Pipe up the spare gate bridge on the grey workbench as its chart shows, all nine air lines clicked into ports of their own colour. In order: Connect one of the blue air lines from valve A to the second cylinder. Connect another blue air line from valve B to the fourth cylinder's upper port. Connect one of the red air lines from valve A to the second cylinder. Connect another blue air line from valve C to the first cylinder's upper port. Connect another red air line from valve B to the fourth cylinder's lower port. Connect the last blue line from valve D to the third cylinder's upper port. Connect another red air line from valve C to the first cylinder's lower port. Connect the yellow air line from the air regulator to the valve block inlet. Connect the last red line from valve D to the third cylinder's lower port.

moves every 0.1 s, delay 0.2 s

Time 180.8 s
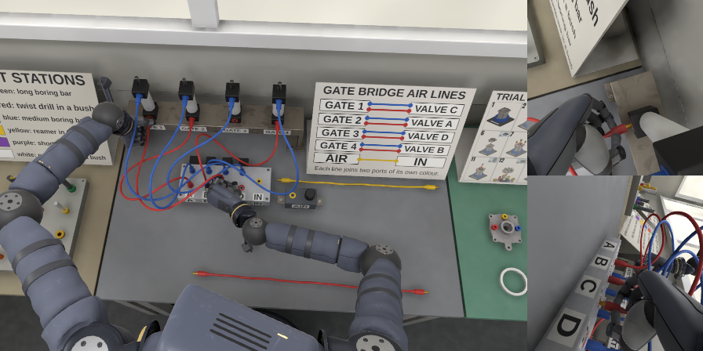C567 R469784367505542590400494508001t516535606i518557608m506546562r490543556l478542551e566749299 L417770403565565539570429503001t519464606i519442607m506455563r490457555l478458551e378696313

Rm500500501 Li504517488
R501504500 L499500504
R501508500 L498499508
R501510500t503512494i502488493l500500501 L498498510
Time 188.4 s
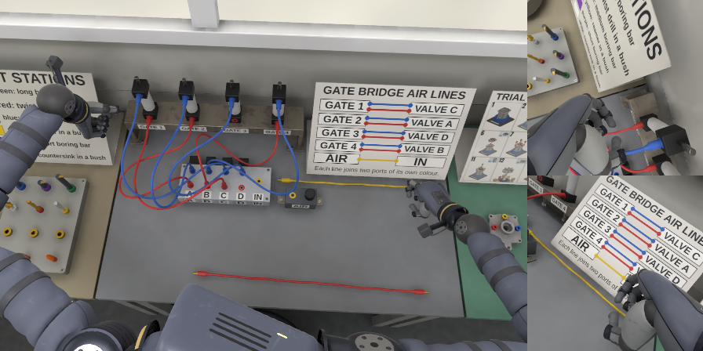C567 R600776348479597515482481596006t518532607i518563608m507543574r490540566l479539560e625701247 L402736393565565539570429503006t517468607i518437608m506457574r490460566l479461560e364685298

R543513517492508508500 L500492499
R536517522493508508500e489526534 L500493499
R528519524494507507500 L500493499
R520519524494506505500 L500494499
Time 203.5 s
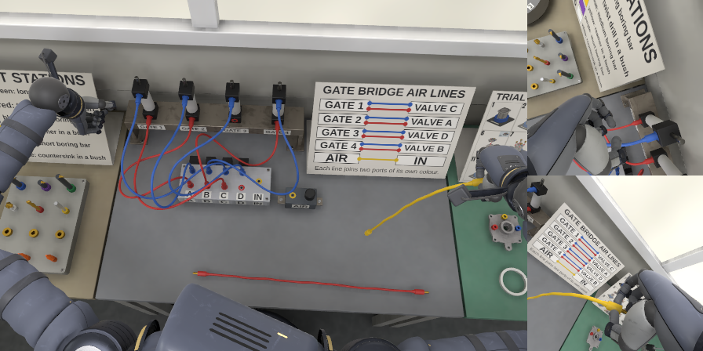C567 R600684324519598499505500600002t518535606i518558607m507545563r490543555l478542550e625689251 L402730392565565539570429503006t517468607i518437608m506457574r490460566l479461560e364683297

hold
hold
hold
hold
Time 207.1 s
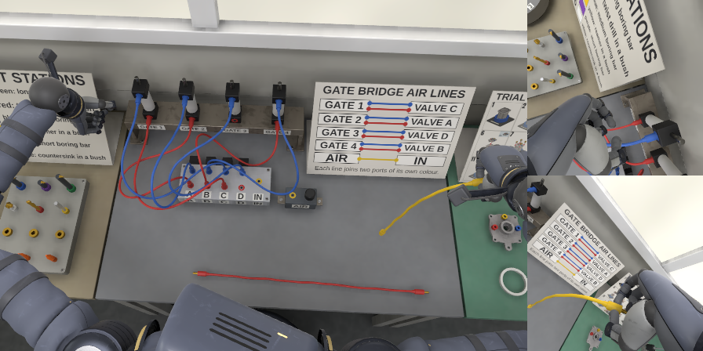C567 R600684324519598499505500600002t518535606i518558607m507545563r490543555l478542550e625689251 L402730392565565539570429503006t517468607i518437608m506457574r490460566l479461560e364683297

R453499504
R449499504t501511495i502489494e491491538
R448499503t502513493i503487492e489483535
R449499502t502515492i503486491e487476531
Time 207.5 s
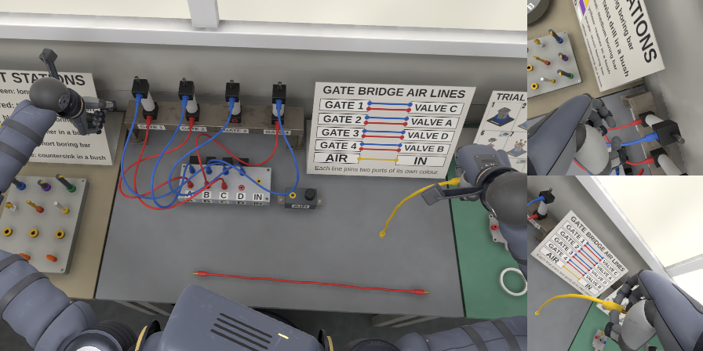C567 R587684325519598500505499600002t518535606i518558607m507545563r490543555l478542550e623689261 L402730392565565539570429503006t517468607i518437608m506457574r490460566l479461560e364683297

R449500502t502517491i503484490e485472529
R448500502t503519490i504482488e482468527
R448499503499499501500t503519489i504481487e479464524
R448499503e477462521
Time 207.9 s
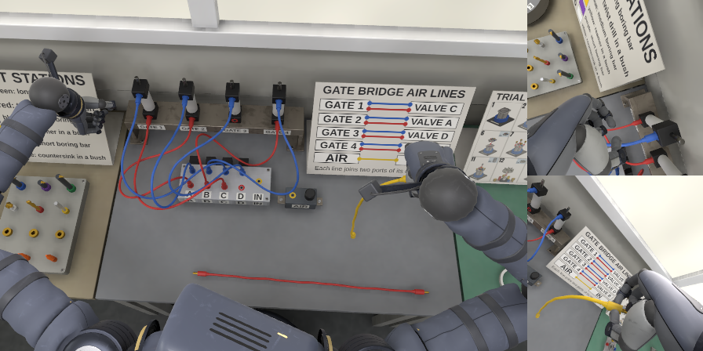C567 R565684326519598499505500600001t518535606i519558607m507545563r490543555l478542550e617679275 L402730392565565539570429503006t517468607i518437608m506457574r490460566l479461560e364683297

R448499501e473459518
R449499498502499501500e469457513
R449499494503498501500e468456507
R450499491503498501500e465460507
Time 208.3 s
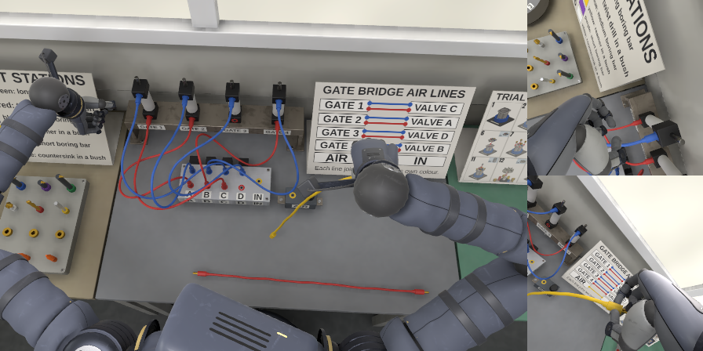C567 R542684327519598499504501600001t518535606i518558608m507545563r490543555l478542550e606662285 L402730392565565539570429503006t517468607i518437608m506457574r490460566l479461560e364683297

R450499490504498501500e462468512
R449499491504497500500t503517490i504483488e459474516
R449499491504497500500t502513493i503487491m500500499l500501500e456477515
R450500490504497501500t502508496i502491494r500501499e454480513
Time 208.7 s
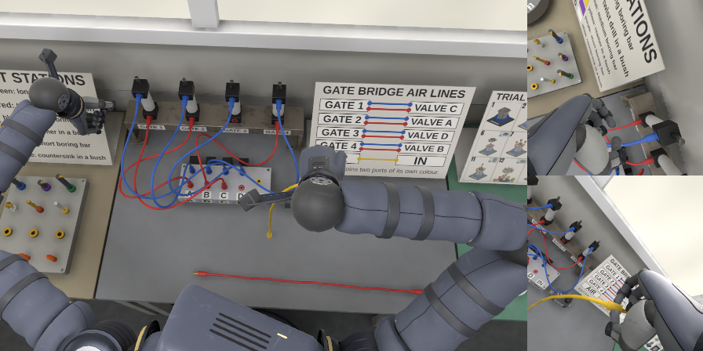C567 R520684323519598504502496600001t517535606i518558608m507545563r490543555l478542550e591645289 L402730392565565539570429503006t517468607i518437608m506457574r490460566l479461560e364683297

R450500489504497501500i502491495e453482510
R450499489504497500500e451484508
R450500489503497500500r500500501e449486505
R454502490503497501500
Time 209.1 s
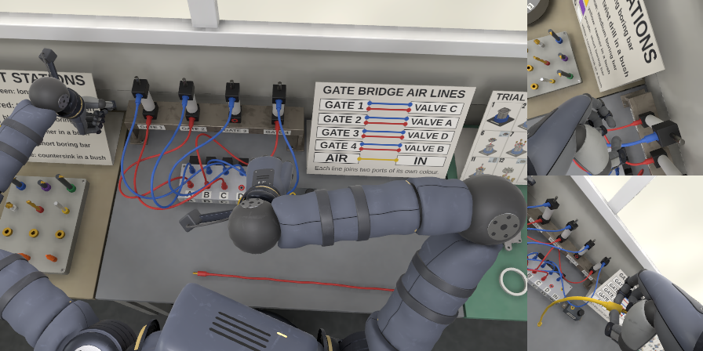C567 R497684320519598511497489599002t518535606i519558608m507545562r490544555l478542550e570635295 L402730392565565539570429503006t517468607i518437608m506457574r490460566l479461560e364683297

R478513491501499501500
R505525492499501501500t502511495i502489493m500500501
R529529495497502501500t501510496i501490494
R542529499496503501500t501509496i501491494
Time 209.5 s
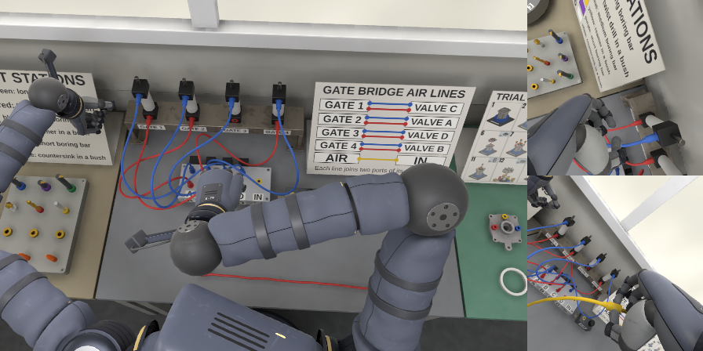C567 R480686315519597515494486599002t518535606i519558608m507545562r490544556l478543550e552631297 L402730392565565539570429503006t517468607i518437608m506457574r490460566l479461560e364683297

R544529502495503502500t502511495i501489493
R541530506496502503500t503513493i503487492
R538530512497502504500t502512494i502488493e547526501
R537530517497502505500t502510496i502490495m500500499r500500499e548529497
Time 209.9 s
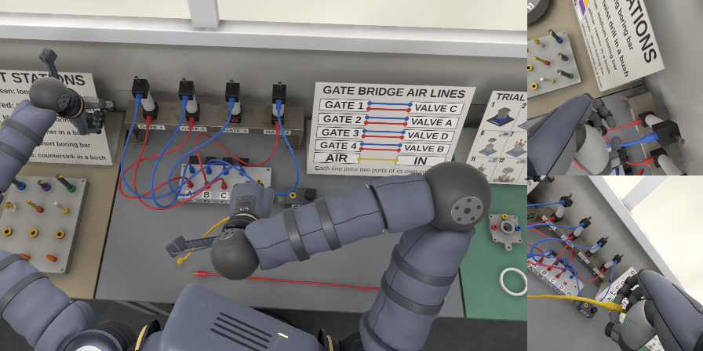C567 R495699314517598509498491600002t517535606i518558607m507545563r490544556l478543550e565637300 L402730392565565539570429503006t517468607i518437608m506457574r490460566l479461560e364683297

R537529521497502506500t502512494i503489493e549536495
R538528522497502505500t502509496i502491495e549542493
R540527521498502505500t502511495i500489493
R540527518499501505500t503513493i498487491m500500501
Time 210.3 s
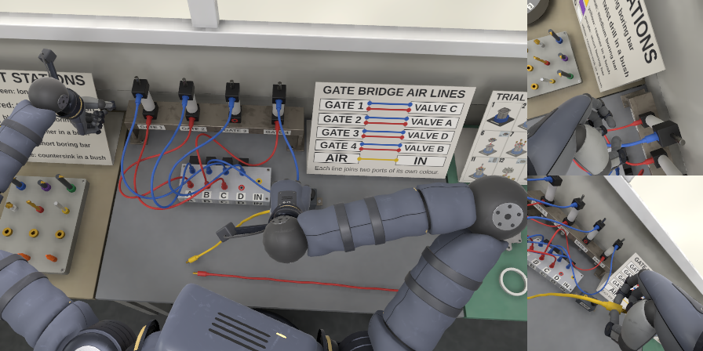C567 R511712321510599504502496600002t518535606i521558608m507545562r490543555l478543550e586651299 L402730392565565539570429503006t517468607i518437608m506457574r490460566l479461560e364683297

R540528514499501505500t503515492i502486491
R540530510499501505500t503517491i504484490
R539533505499501505500t503519489i504483488
R537535501500501505500t503520488i504482487e530531457
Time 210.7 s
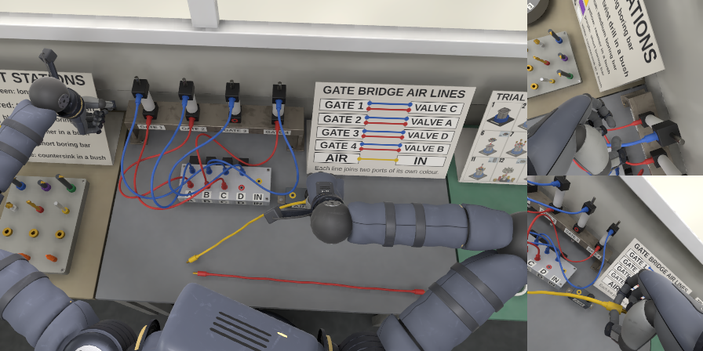C567 R528725329502600500504500600002t518535606i518557607m507545563r490543555l478543550e606669290 L402730392565565539570429503006t517468607i518437608m506457574r490460566l479461560e364683297

R535536498501500505500
R534537495501500505500
R533538492501500506500
R532539489501500506500
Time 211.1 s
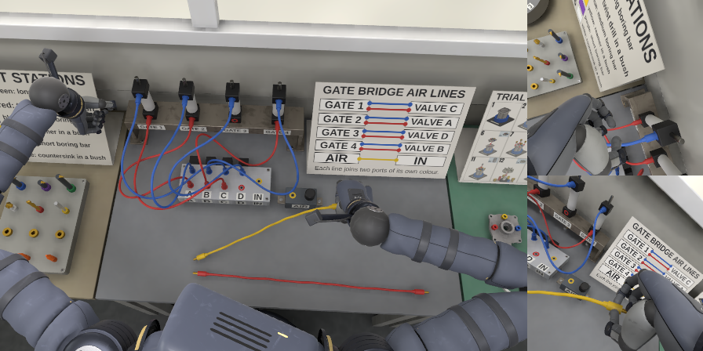C567 R544740330494600500504501600001t518535606i519558608m507545563r490543555l478543550e619684272 L402730392565565539570429503006t517468607i518437608m506457574r490460566l479461560e364683297

R529540486500500506500
R525541483500500506500
R517542479501501507500
R511543476501501508500
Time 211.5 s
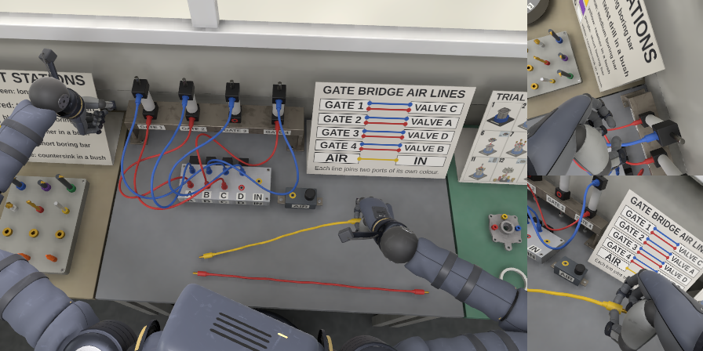C567 R558757326486599500504501600001t518535606i519558608m507545563r490543555l478543550e625694250 L402730392565565539570429503006t517468607i518437608m506457574r490460566l479461560e364683297

R506544476501500508500
R504545478501500509500t502516492i503485490m500500499
R504545482500500509500t502511495i502488493
R505543486500500508500i502489493
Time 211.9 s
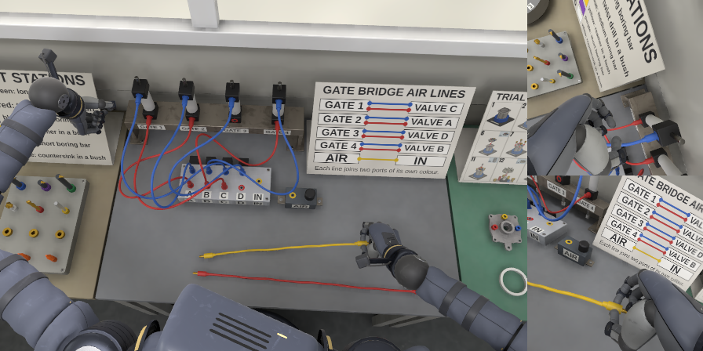C567 R563776316475597501505500600001t518535606i519558608m507545563r490543555l478543550e625696238 L402730392565565539570429503006t517468607i518437608m506457574r490460566l479461560e364683297

R504537491501500508500t502510495i502490494
R503530495501500507500t502512494i503488493
R502518498500500504500t502509496i502491495
R500505500
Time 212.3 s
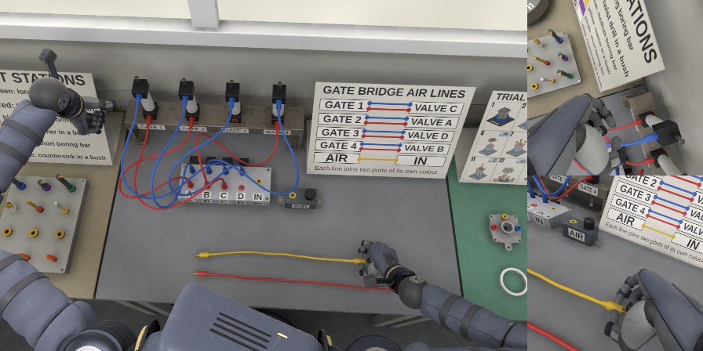C567 R564795310462593502504500600001t518535606i518558608m507545562r490543555l478543550e625698243 L402730392565565539570429503006t517468607i518437608m506457574r490460566l479461560e364683297

Ri498490494
Ri500491495m500500501
R500500500
Rt501507497i502493496 Lt500503500i499498500
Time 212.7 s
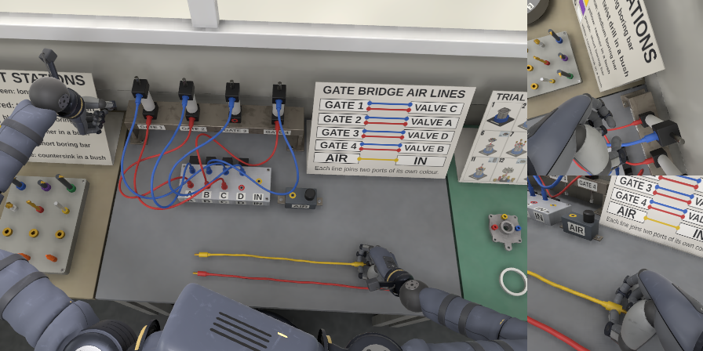C567 R564799309459591501504500600002t518535606i519558608m507545562r490543555l478543550e625699246 L402730392565565539570429503006t517468607i518437608m506457574r490460566l479461560e364683297

Rt500503499i500497499m500500499
Rt500499500i500501500m500500499
Rt500498500i499502500 Li500499500
Rt500497500i500503499
